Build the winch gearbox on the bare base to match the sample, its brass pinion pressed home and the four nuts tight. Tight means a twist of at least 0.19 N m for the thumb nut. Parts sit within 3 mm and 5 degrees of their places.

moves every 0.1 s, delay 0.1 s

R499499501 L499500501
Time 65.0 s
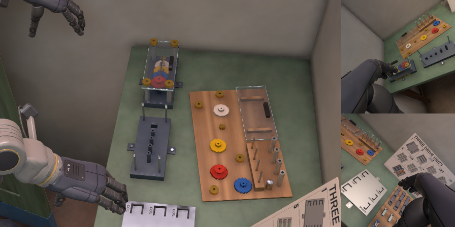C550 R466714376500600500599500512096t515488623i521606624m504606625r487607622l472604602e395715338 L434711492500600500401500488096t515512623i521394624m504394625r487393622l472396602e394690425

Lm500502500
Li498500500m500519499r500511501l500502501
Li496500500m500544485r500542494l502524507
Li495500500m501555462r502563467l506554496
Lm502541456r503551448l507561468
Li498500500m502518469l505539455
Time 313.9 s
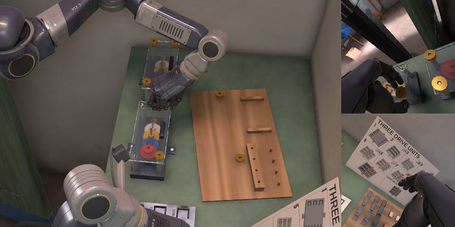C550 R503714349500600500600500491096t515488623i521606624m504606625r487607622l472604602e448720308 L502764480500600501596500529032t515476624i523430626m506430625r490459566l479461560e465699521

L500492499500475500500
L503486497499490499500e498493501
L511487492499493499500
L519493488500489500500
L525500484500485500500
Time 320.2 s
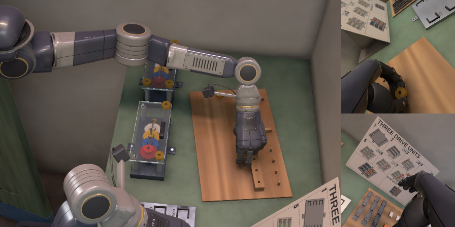C550 R503714349500600500600500491096t515488623i521606624m504606625r487607622l472604602e448720308 L552781450500600500489500599018t516470624i524438626m506437625r490458556l478458551e479725496

L489471500500495500500
L483480499500488500500
L478488498500484500500
L474490497500482500500
L472491496500482500500
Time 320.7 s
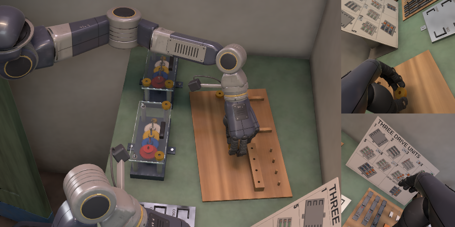C550 R503713349500600500600500491096t515488623i521606624m504606625r487607622l472604602e448720308 L544770449500600501471500596018t515470624i524438626m506437625r490457556l478458551e473722510

L472491496499482500500
L473492496499482501500
L473492496499482501500
L473491496500482500500
L472491497500481500500
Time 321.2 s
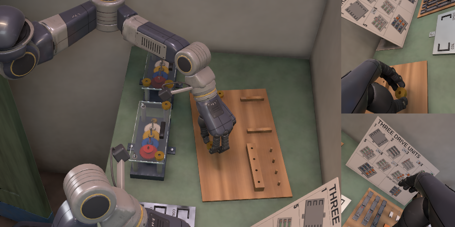C550 R503713349500600500600500491096t515488623i521606624m504606625r487607622l472604602e448720308 L529766447500600500440500580018t515470624i524438626m506437625r490457556l478458551e462720524

L473491497500481501500
L473492496500482501500
L473492496500482500500
L473492497500481500500e497487504
L473492497499481501500e501488499
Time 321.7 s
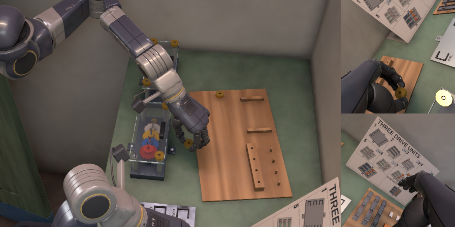C550 R503713349500600500600500491096t515488623i521606624m504606625r487607622l472604602e448720309 L515761445501600500416500554018t515470624i524438626m506437625r490457556l478458551e456713529

L473492496500482501500
L474491496500482500500
L474491496500481500500
L473492496500482501500
L473492497500482501500e516490484
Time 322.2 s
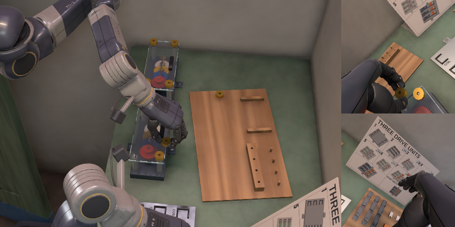C550 R503713349500600500600500491096t515488623i521606624m504606625r487607622l472604602e448720309 L500757443500600500402500521018t515470624i524438626m506437625r490457556l478458551e458708528

L473492496500482501500e518482481
L473492496500482501500e520480475
L474494497501482501500e521487474
L477499497501483501500e520489473
L483505497500487500500e514485477
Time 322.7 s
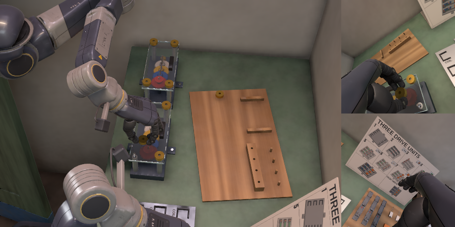C550 R503714349500600500600500491096t515488623i521606624m504606625r487607622l472604602e448720308 L486754441500600500401500487018t515470624i524438626m506437625r490457556l478458551e468700517

L490510499500494500500e507489486
L494511500e503498494
L497507500500500501500
hold
hold
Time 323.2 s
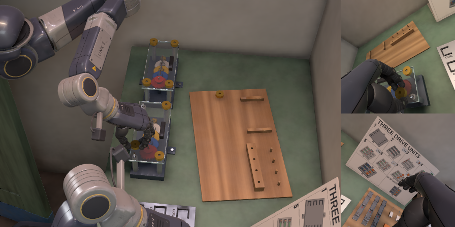C550 R503713349500600500600500491096t515488623i521606624m504606625r487607622l472604602e448720308 L483758441500600500402500479018t515470624i524438626m506437625r490457556l478458551e472696511

hold
hold
L499500501
hold
hold
L499500500
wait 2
L498502498
L497504497
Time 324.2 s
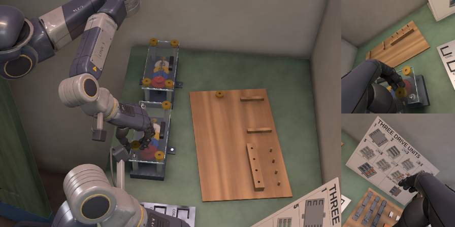C550 R503713349500600500600500491096t515488623i521606624m504606625r487607622l472604602e448720308 L483758441500600500402500479018t515470624i524438626m506437625r490457556l478458551e472697511

L497505496
L497504496
L498504498
L499504500
L499504500
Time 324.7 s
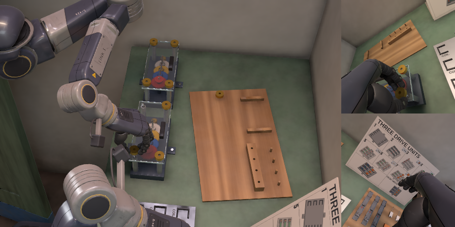C550 R503714349500600500600500491096t515488623i521606624m504606625r487607622l472604602e448720308 L482761439500600500402500479018t515470624i524438626m506437625r490457556l478458551e474698508

L499503500
L499502500
hold
hold
hold
L499501501
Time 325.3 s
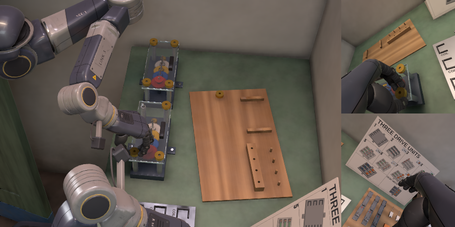C550 R503713349500600500600500491096t515488623i521606624m504606625r487607622l472604602e448720308 L482762439500600500402500479018t515470624i524438626m506437625r490457556l478458551e475699508

L499503501500503499500
L499503500500522500500e483494525
L499501500500541500500t500492498i500504499
L498500501499548500500e451492554
L498500501499547500500
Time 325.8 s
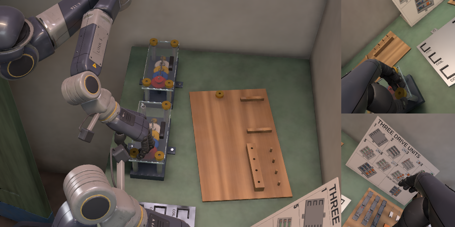C550 R502713349500600500600500491096t515488623i521606624m504606625r487607622l472604602e448720309 L482764439499600501402499520017t516470624i524439625m506437625r490457556l478458551e467698518

L499500501500542500500e459498533
L499500500499537500500e469505523
L500500500499534500500
L500499500499525500500t500496499i499502499m500502499
L500499500499511500500t500499500i500499500m500499500
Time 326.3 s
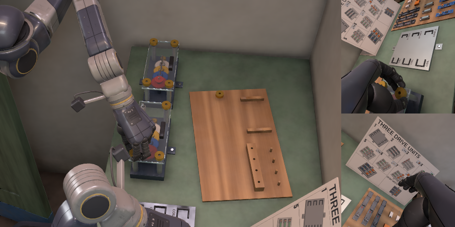C550 R503713349500600500600500491096t515488623i521606624m504606625r487607622l472604602e448720309 L481763439500600501442499582017t516470624i524439626m506437625r490457556l478458551e447695534

Lt500501500i500498500m500498500
Lt499502500i500497500m500497500
Lt499503500i500496500m500496500
Lm500498500
Lm500499500
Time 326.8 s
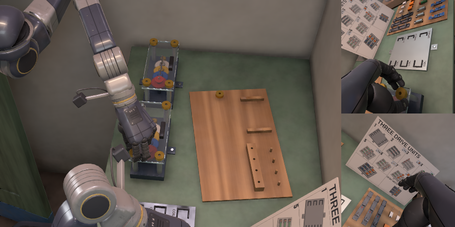C550 R503713349500600500600500491096t515488623i521606624m504606625r487607622l472604602e448720309 L482763439500600500444500583026t515474624i524434626m506433625r490457556l478458551e447696535

Li500497500r500501502l500501501
Li500498500r500503503l501502505
Lr500502506l500501503
Li499500500m500499500r500501504l501501506
Lr500500503
Lr500500502l501501504
